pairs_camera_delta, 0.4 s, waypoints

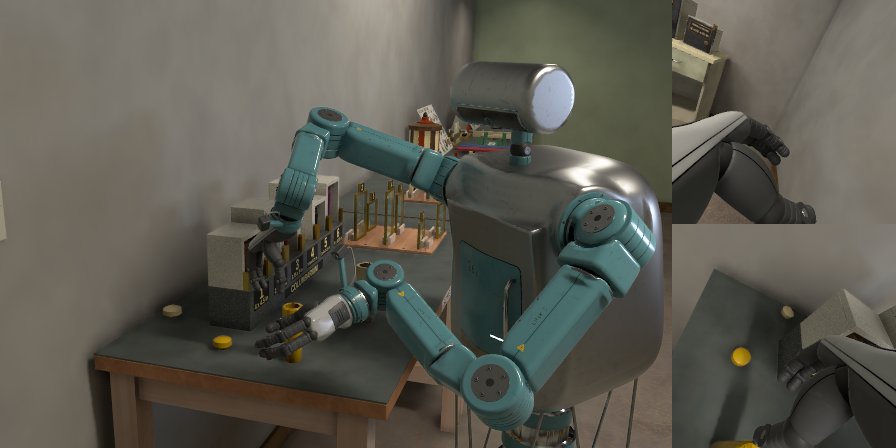R -135 124 1430, 10 98 14, -66 -4 75, 55, tips 15 11 125, 21 82 126, 4 82 126. L -110 185 1164, -93 34 17, 9 -24 97, 61, tips 15 -9 125, 21 -85 125, 4 -85 125. Base. Camera 612, 1 -97 -25

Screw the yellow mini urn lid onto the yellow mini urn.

R: position x=-54 y=+37 z=+26 rotation rx=+3.6 ry=+24.8 rz=+6.9 grip=-1 thumb thumb_x=+0 thumb_y=+0 thumb_z=+0 index index_x=+0 index_y=+0 index_z=+0 middle middle_x=+0 middle_y=+0 middle_z=+0 | L: position x=+27 y=-3 z=+103 rotation rx=-0.3 ry=+26.0 rz=+6.9 grip=+1 thumb thumb_x=+0 thumb_y=+0 thumb_z=+0 index index_x=+0 index_y=+0 index_z=+0 middle middle_x=+0 middle_y=+0 middle_z=+0
